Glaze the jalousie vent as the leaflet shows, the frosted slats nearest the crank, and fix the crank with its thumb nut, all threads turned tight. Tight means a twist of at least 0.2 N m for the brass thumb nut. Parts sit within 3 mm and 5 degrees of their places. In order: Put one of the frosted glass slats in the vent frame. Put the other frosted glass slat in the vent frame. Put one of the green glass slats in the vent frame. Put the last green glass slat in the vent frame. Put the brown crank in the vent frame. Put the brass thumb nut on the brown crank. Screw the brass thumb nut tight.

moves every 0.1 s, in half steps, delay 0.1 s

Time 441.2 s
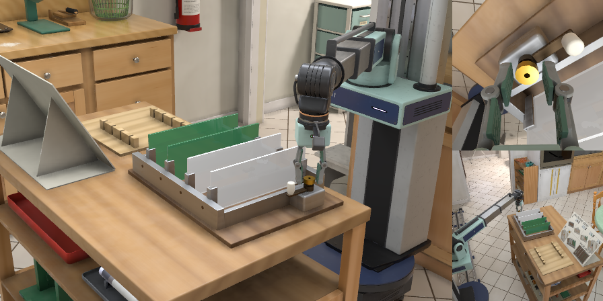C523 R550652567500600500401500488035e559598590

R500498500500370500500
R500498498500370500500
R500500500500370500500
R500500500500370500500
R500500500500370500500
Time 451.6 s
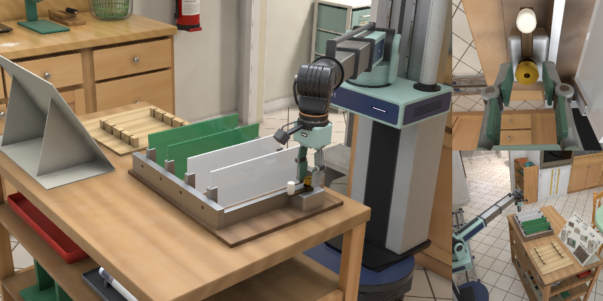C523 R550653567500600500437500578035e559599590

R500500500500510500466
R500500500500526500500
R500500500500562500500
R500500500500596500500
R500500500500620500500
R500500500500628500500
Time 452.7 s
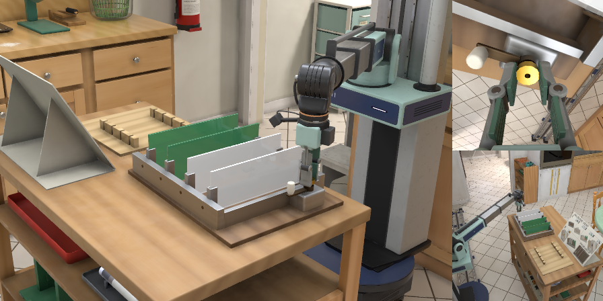C523 R550653567500600500559500581024e559599590

R500500500500630500500
R500500500500630500500
R500500500500630500500
R500500500500630500500
R498500500500630500500
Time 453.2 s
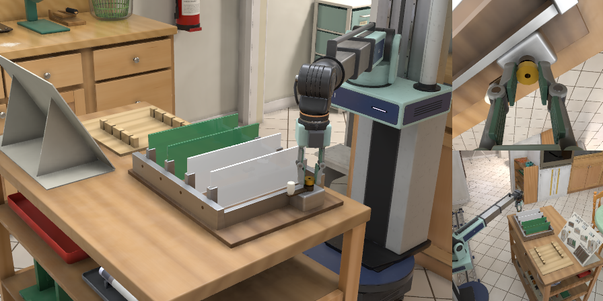C523 R550653567500600500600500494024e559599590

R498500500500630500500
R498500500500630500500
R498500500500632500500
R498500500500632500500
R498500500500630500500
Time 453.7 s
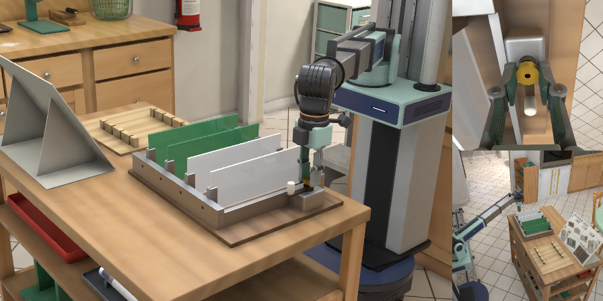C523 R550653567500600500549500413024e559599590

R498500500500630500500
R498500500500630500500
R498500500500630500500
R498500500500630500500
R498500500500630500500
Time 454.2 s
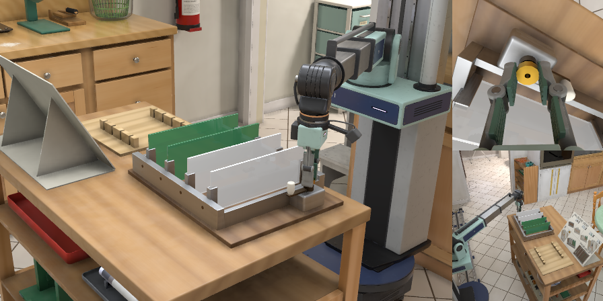C523 R550653567500600500453500412024e559599590

R498500500500632500500
R498500502500628500500
R498500502500610500500
R498500502500586500500
R498500502500552500500
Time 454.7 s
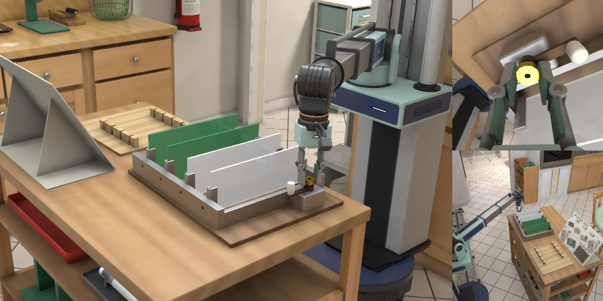C523 R550653567500600500401500488024e559599590

hold
hold
hold
hold
R500500500500490500510
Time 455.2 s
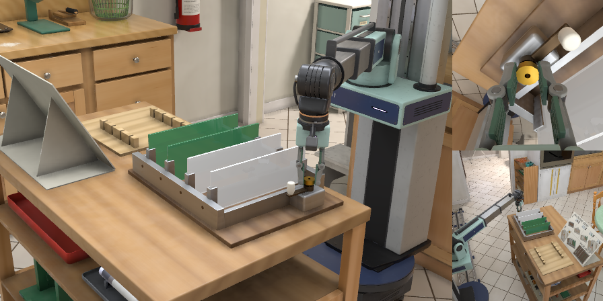C523 R550653567500600500401500511024e559599590

R500500500500474500500
R500500500500438500500
R500500500500404500500
R500500500500380500500
R500500500500372500500
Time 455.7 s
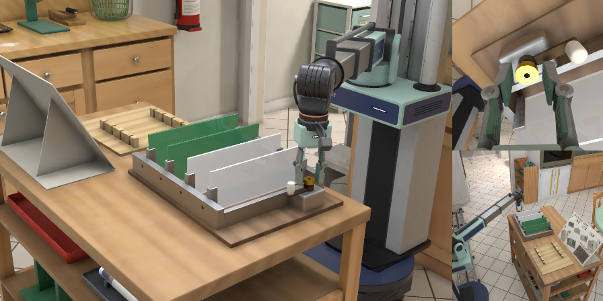C523 R550653567500600500404500471035e559599590

R500500500500370500500
R500500500500370500500
R500500500500370500500
R500500500500370500500
R500500500500370500500
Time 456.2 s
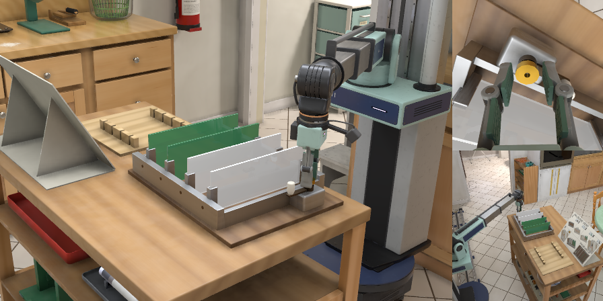C523 R550653567500600500473500404035e559599590

R500500500500370500500
R500500500500368500500
R500500500500368500500
R500500500500370500500
R500500500500370500500
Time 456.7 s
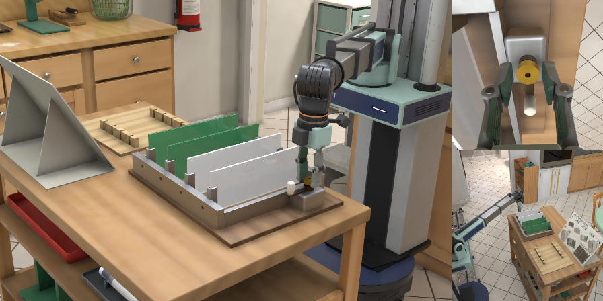C523 R550653567500600500567500425035e559599590

R500500500500370500500
R500500500500370500500
R500500500500370500500
R500500500500370500500
R500500500500370500500
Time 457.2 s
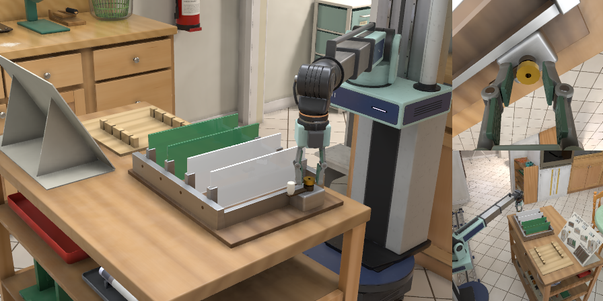C523 R550653567500600500599500516035e559599590

R500500500500370500500
R500500500500370500500
R500500500500370500500
R500500500500370500500
R500500500500370500500
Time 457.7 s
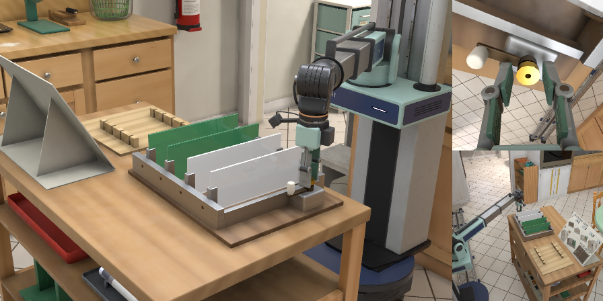C523 R550653567500600500540500591035e559599590

R500500500500370500500
R500500500500372500500
R500500500500390500500
R500500500500414500500
R500500500498450500500
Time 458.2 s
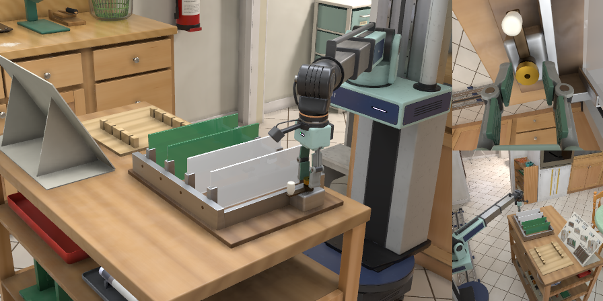C523 R550653567500600500451500587035e559599590

hold
R500500500500494500500
hold
hold
R502500500500510500466
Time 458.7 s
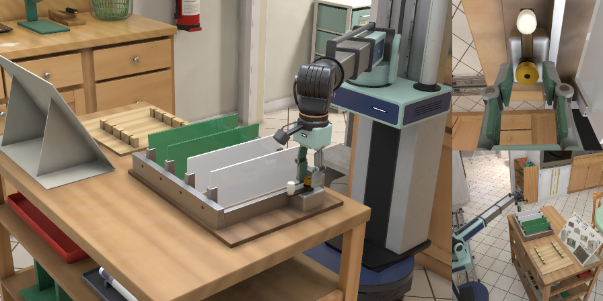C523 R550653567500600500437500578035e559599590

R502500500500526500500
R500500500500560500500
R500500500500596500500
R500500500500620500500
R500500500500628500500
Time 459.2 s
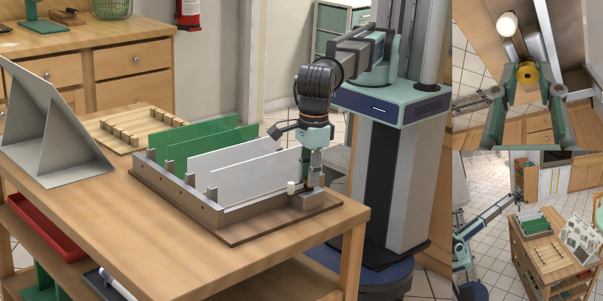C523 R550653567500600500474500597025e559599590

R500500500500630500500
R500500500500630500500
R500500500500630500500
R500500500500630500500
R500500500500630500500
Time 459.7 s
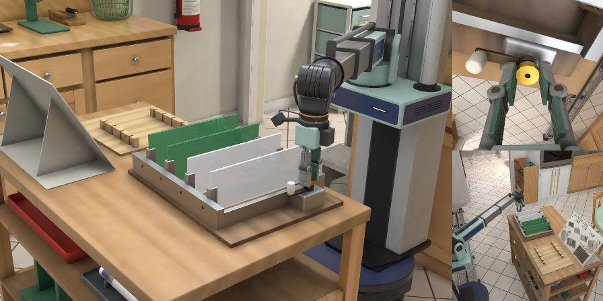C523 R550653567500600500567500575025e559599590

R500500500500630500500
R500500500500630500500
R500500500500630500500
R500500500500630500500
R500500500500630500500
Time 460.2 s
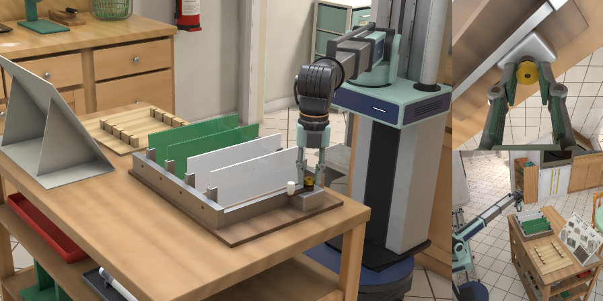C523 R550653567500600500599500485025e559599590

R500500500500630500500
R498500500500630500500
R498500500500630500500
R498500500500630500500
R498500500500632500500
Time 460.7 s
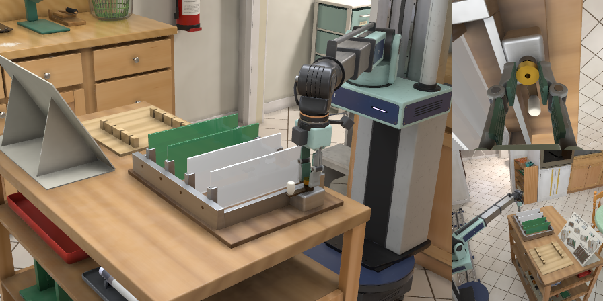C523 R550653567500600500541500409025e559599590

R500500500500632500500
R500500500500630500500
R498500500500630500500
R498500500500630500500
R498500500500630500500
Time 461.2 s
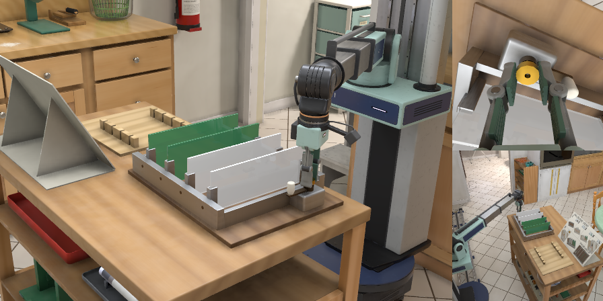C523 R550653567500600500445500417025e559599590

R498500500500630500500
R500500500500626500500
R500500500500610500500
R500500500500586500500
R498500500500552500500
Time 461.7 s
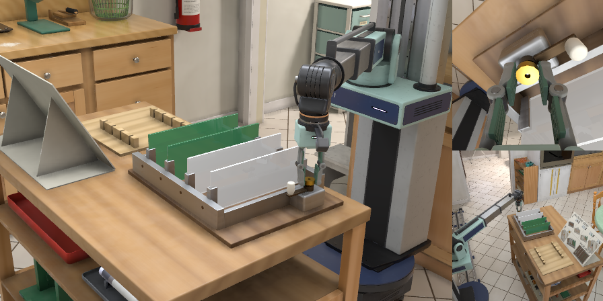C523 R550653567500600500400500494025e559599590

hold
hold
hold
R500500500
R500500500500498500510
R500500500500490500509
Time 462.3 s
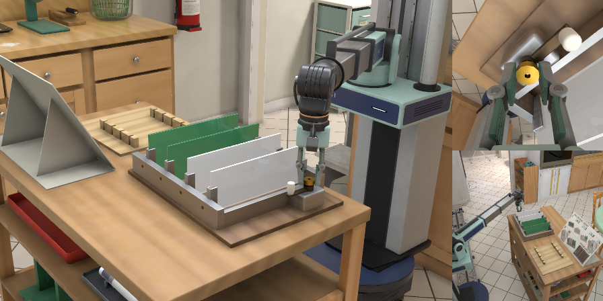C523 R550653567500600500401500510025e559599590

R500500500500476500500
R500500500500442500500
R500500500500406500500
R500500500500384500500
R500500500500376500500
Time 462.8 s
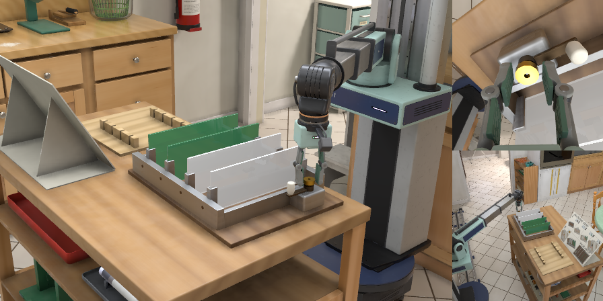C523 R550653567500600500404500471034e559599590

R500500500500374500500
R500500500500372500500
R500500500500374500500
R500500500500374500500
R500500500500374500500
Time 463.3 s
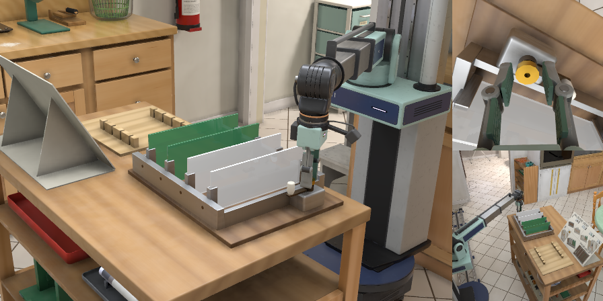C523 R550653567500600500470500405034e559599590

R500500500500372500500
R500500500500372500500
R500500500500374500500
R500500500500374500500
R500500500500374500500
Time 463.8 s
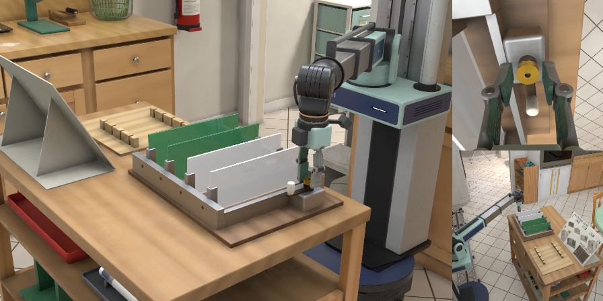C523 R550653567500600500562500421034e559599590

R500500500500374500500
R500500500500374500500
R500500500500374500500
R500500500500372500500
R500500500500372500500
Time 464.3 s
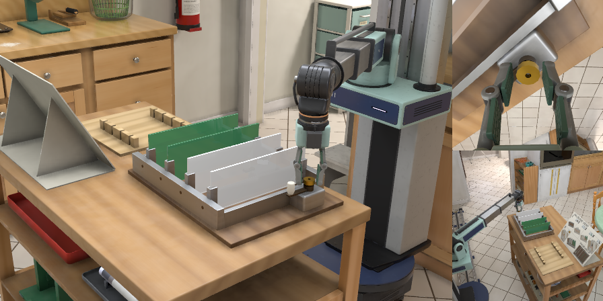C523 R550653567500600500600500507034e559599590

R500500500500374500500
R500500500500374500500
R500500500500378502500
R500500500500394502500
R502498500500416500500
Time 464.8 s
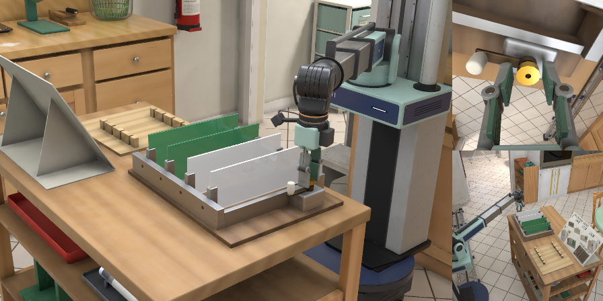C523 R550653567500600500552500586034e559599590

R500498500500448500500
R500500500
hold
hold
hold
R500500500500510500466
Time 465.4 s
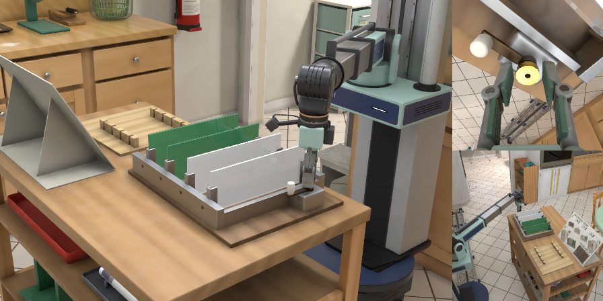C523 R550653567500600500524500597034e559599590

R500500500500526500500
R500500500500562500500
R500500500500596500500
R500500500500620500500
R500500500500628500500
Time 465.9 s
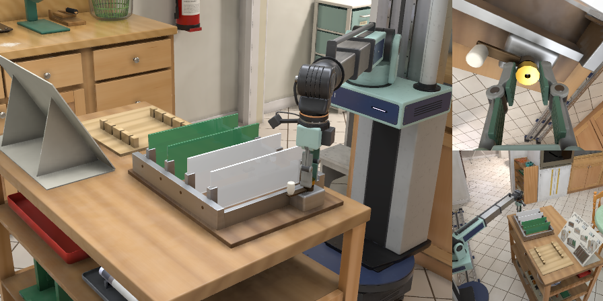C523 R550653567500600500553500585026e559599590

R500500500500630500500
R500500500500630500500
R500500500500632500500
R500500498500632500500
R500500498500632500500
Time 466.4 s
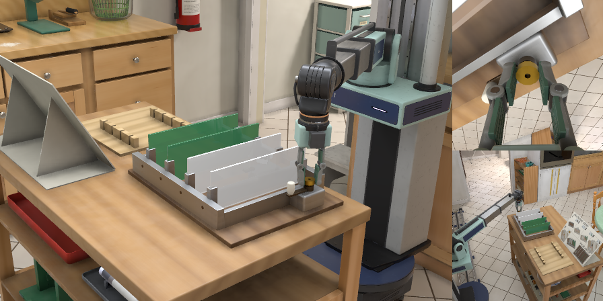C523 R550653567500600500600500502026e559599590

R500500498500630500500
R500500500500630500500
R498500500500630500500
R498500500500632500500
R498500500500632500500
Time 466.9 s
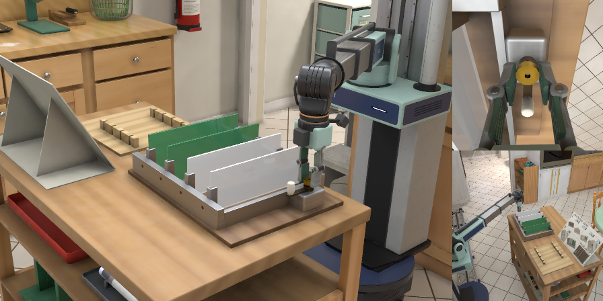C523 R550653567500600500555500417026e559599590

R498500500500632500500
R498500500500628500500
R498500500500618500500
R498500500500602500500
R498500500500580500500
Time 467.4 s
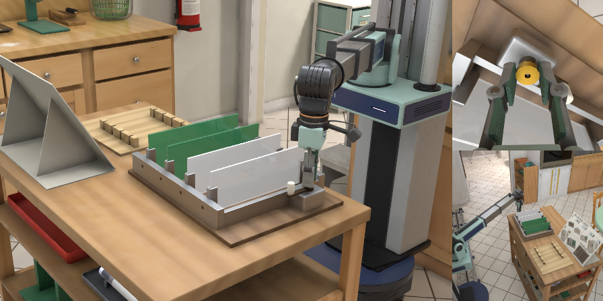C523 R550653567500600500461500408026e559599590

R498500500500558500500
R498500500500534500500
R498500500500516500500
hold
hold
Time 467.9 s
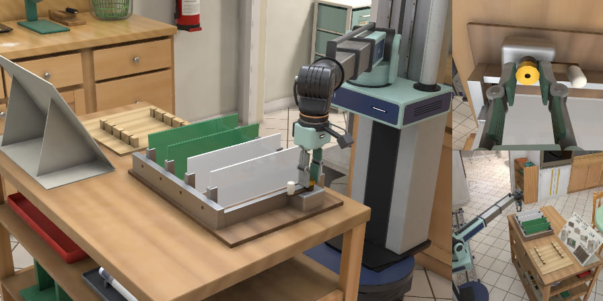C523 R550653567500600500427500432026e559599590

hold
R498500500500510500500
R498500500500520500500
R498500500500532500500
R498500500500540500500
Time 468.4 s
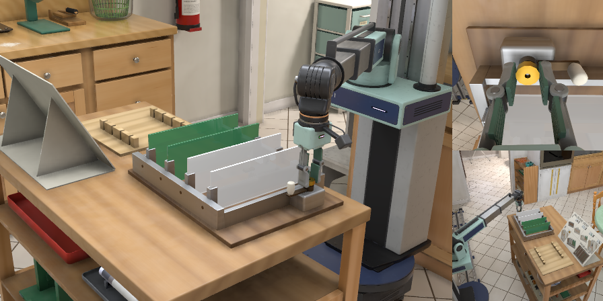C523 R550653567500600500422500438026e559599590

R498500500500550500500
R498500500500556500500
R498500500500542500500
hold
R500500500500508500500
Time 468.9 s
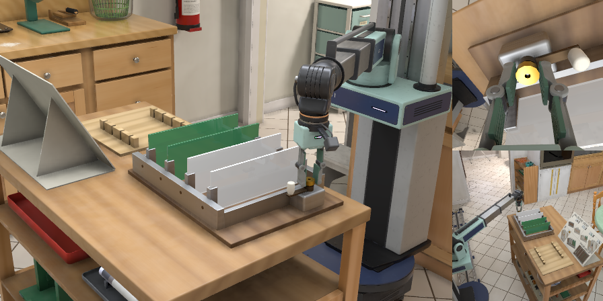C523 R550653567500600500405500467026e559599590

hold
hold
R498500500500502500519
hold
hold
hold
